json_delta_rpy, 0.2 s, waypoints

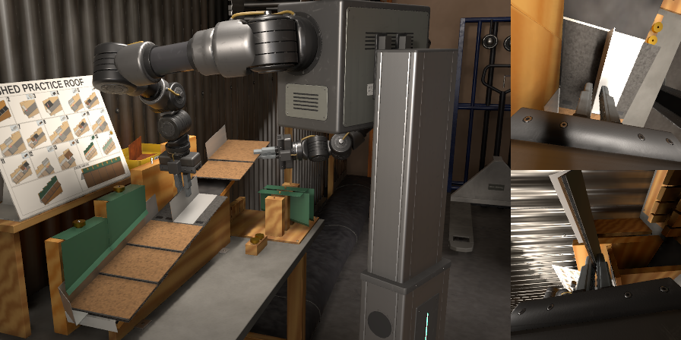R 571 -191 282, 71 70 -8, 8 -20 -98, 6. L 517 160 231, 9 -18 -98, -90 -44 -1, 14. Base. Camera -683 1040 652, 70 -68 -24, -70 -71 -1

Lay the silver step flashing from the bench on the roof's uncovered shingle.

{"right": {"position": {"x": -0.5, "y": 0.1, "z": 1.7}, "rotation": {"roll": 0.5, "pitch": -0.7, "yaw": 0.0}, "grip": 0.00}, "left": {"position": {"x": -0.7, "y": 0.5, "z": 1.8}, "rotation": {"roll": 0.0, "pitch": -0.2, "yaw": 0.0}}, "base": {"forward": -0.1, "left": 0.0, "turn_left": 0.0}}
